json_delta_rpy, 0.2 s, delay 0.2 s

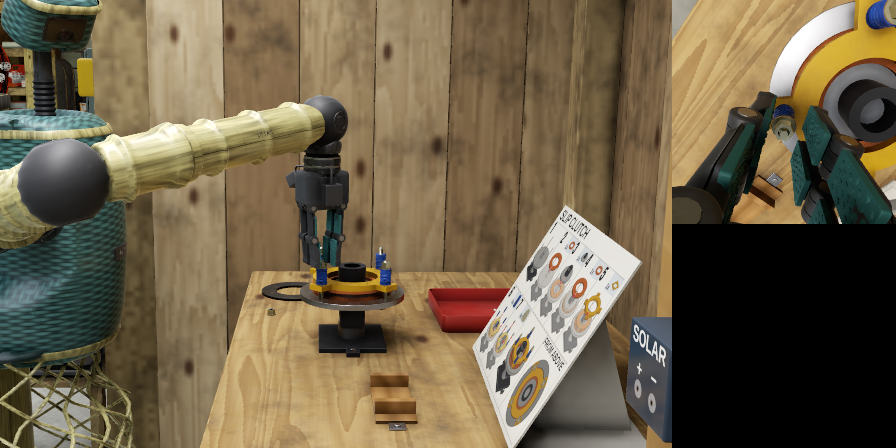R 661 -237 175, 0 0 -100, 83 56 0, 25. Base. Camera 881 -1688 512, -13 97 -19, 99 14 1

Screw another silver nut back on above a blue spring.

{"arm": {"grip": 0.00}}
